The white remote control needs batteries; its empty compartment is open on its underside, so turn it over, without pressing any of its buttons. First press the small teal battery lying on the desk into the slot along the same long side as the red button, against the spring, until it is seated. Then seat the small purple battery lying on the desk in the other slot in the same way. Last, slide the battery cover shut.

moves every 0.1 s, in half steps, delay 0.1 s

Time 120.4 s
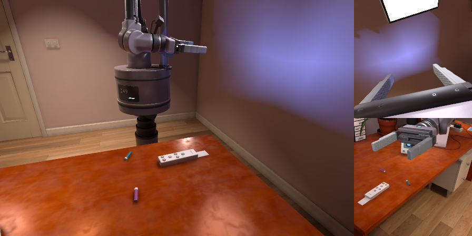C522 R523503454592507538537515408110e453433474

hold
R500506500
R500518500e500518500
R500532500e500534503
R500544500e500544500
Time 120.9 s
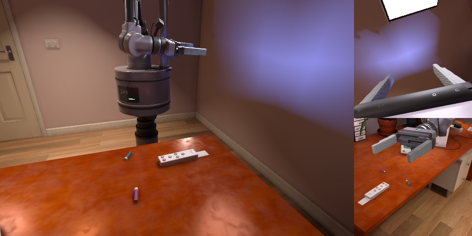C522 R523506454592507538537515408110e453435474

R500552500e501548493
R500546500e501544496
R500540500e500540500
R500540500e500540500
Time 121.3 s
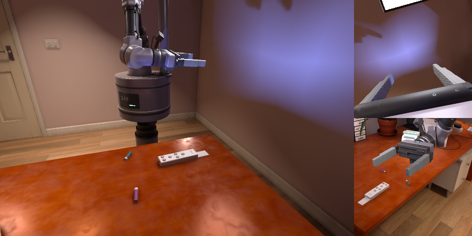C522 R523518454592507538537514408110e453448473

R500540500e500540500
R500530500e500534506
R500514500e499520510
R500504500
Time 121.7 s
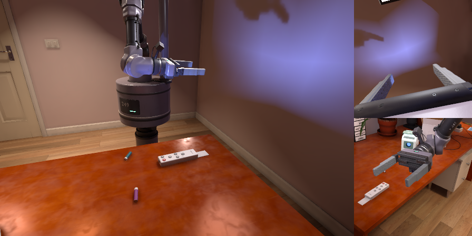C522 R523524454592507538537515408110e453454474

hold
hold
hold
R500506492497500506460
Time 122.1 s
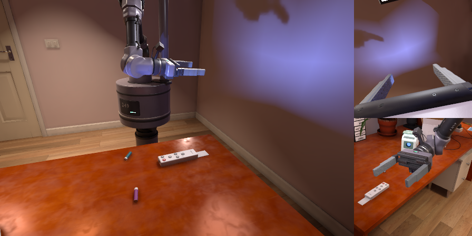C522 R523524454592507538537515408110e453455474

R498512479492500514500
R494522460485500527500
R491534444481498540500
R489546428476498550500
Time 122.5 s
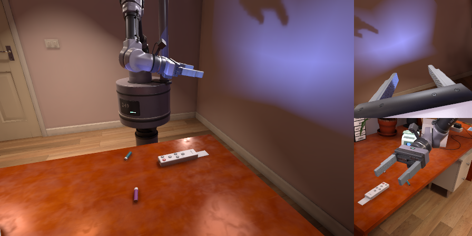C522 R522528448590524537535512407074e452453476

R488554415471498555500
R485560410470500560500
R482566407468500561500
R479572407468498561500
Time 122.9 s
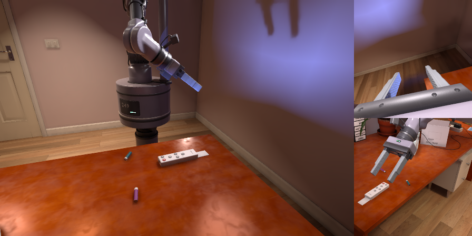C522 R518542427566570529533507406070e457455475

R481574408470496560500
R481576408470496560500
R481578411471498558500
R481580414471496555500
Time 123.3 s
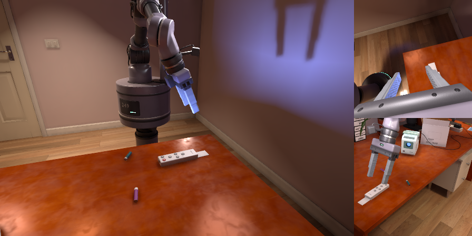C522 R513559407528595513535503406070e468467468

R479580418472496554500
R481572428476496550500
R485560441479496541500
R491544458486498528500
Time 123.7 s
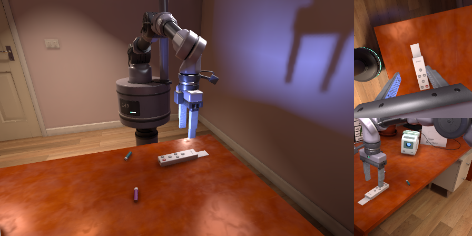C522 R510573392496600499537501407070e477483463

R494528475490498518500
R497516489
R499506496497500503500
hold
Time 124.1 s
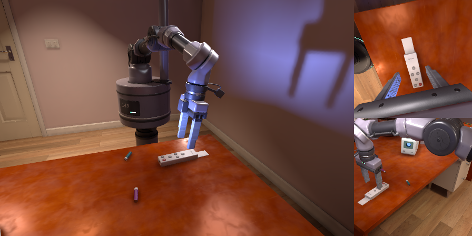C522 R508578388484599494538500408070e482495461

hold
R503510500
R503522500
R501538499
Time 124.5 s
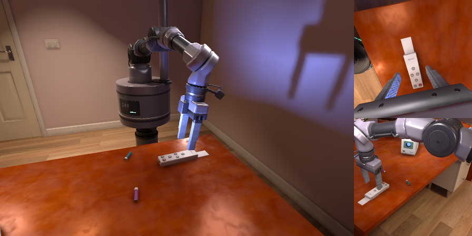C522 R509580388484599493538500408070e483496461

R501546499
R500546497500498500500
R497538497
R496526499
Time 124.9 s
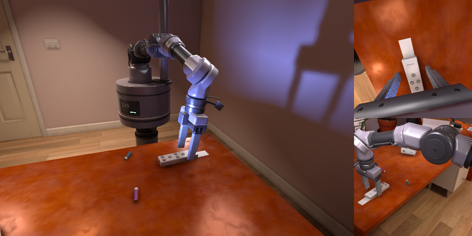C522 R508590387484598493539500408070e483503460

R499516499
hold
R500502500
hold
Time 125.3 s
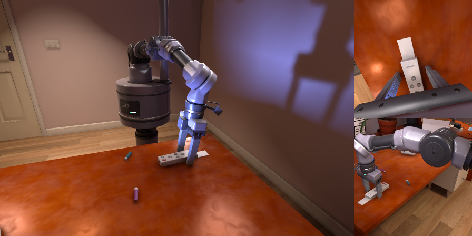C522 R508592387484598493539500408070e483505460

hold
R500500500500500500464
hold
hold
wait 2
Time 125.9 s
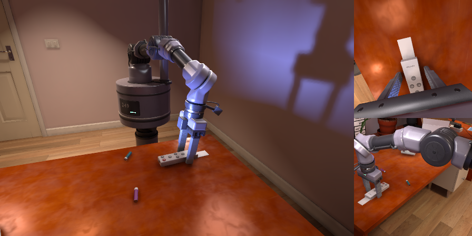C522 R508592387484598493539500408051e483504460

hold
R500498500
R500490500501502499494
R499480501503502494500
R497466506504502482500
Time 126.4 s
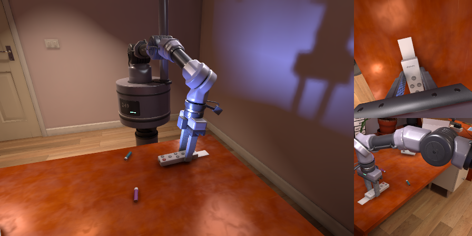C522 R508591387485599494538500408039e483504460

R497454511508504469500
R495446517514506455500
R492444520516506443500
R487446519518508439500
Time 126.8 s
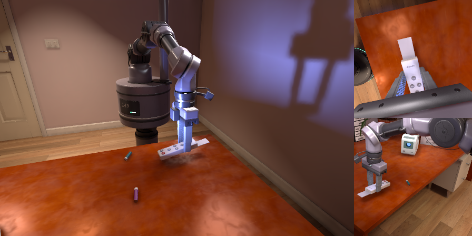C522 R507581390512599501535497406039e470484460

R487450519519508438500
R487458519519508438500
R486462517518508436500
R486470517518508436500
